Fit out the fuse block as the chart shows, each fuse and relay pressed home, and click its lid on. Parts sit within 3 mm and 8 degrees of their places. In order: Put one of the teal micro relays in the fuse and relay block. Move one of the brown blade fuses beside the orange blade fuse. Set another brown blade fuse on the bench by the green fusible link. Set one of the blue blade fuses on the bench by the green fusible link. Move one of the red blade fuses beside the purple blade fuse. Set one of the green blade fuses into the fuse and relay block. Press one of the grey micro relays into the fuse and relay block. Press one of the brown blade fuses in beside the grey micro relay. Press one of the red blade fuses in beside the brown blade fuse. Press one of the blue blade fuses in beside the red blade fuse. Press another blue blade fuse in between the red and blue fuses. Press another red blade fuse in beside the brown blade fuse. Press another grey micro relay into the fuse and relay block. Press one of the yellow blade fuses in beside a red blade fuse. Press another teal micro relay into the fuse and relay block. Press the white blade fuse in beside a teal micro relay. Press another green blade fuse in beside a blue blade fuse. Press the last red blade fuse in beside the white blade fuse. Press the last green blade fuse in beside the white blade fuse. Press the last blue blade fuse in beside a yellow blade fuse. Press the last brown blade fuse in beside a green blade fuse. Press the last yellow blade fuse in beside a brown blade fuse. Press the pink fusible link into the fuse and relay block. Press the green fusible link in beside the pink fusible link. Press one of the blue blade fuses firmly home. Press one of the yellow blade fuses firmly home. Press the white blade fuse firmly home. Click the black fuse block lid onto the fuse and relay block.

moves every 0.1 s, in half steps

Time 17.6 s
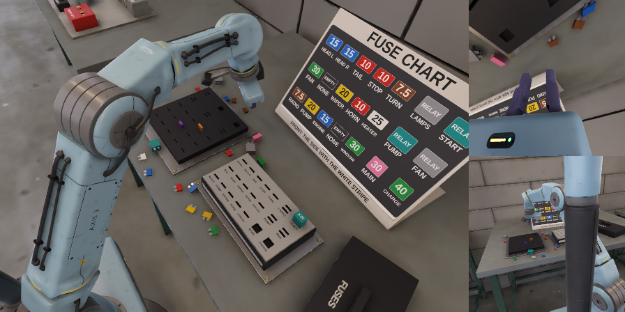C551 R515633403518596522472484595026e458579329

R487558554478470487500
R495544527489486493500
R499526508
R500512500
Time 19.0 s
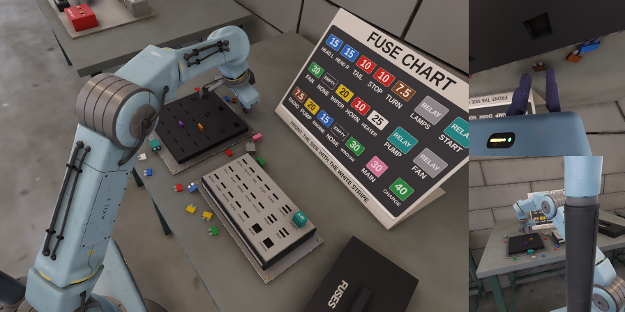C551 R513648413524596512453500588026e458585338

R500514500
R500510500500500500492
hold
R502502498
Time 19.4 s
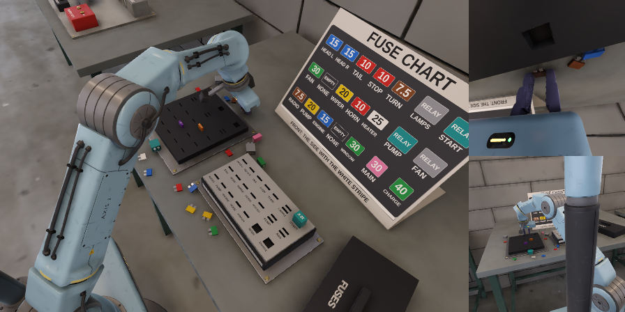C551 R513650413524596512453500588021e458585338

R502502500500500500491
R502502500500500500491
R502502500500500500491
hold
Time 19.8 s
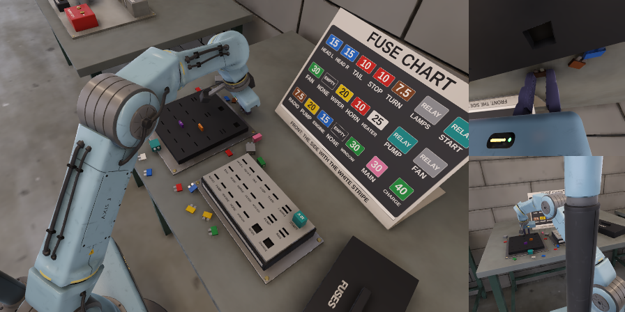C551 R513650413524596512453500588018e458585338

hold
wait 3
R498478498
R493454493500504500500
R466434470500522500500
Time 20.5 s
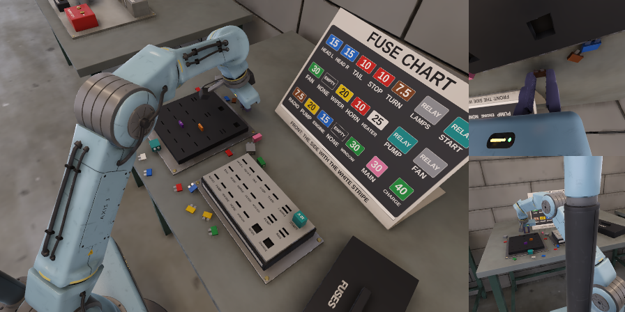C551 R512646412524596512454500589018e457584337

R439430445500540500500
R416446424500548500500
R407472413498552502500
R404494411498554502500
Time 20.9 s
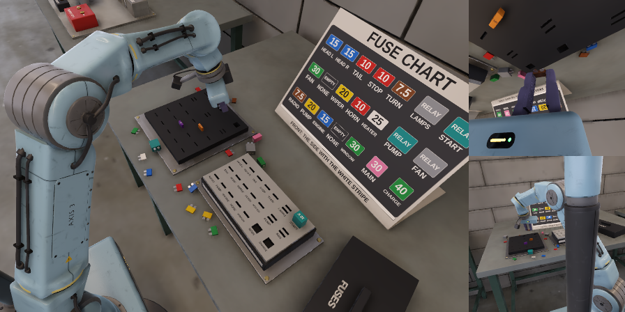C551 R496635397527596504487499599019e442571325

R407510413498552502500
R420528425498544502500
R443542445498530502500
R470538471498516502500
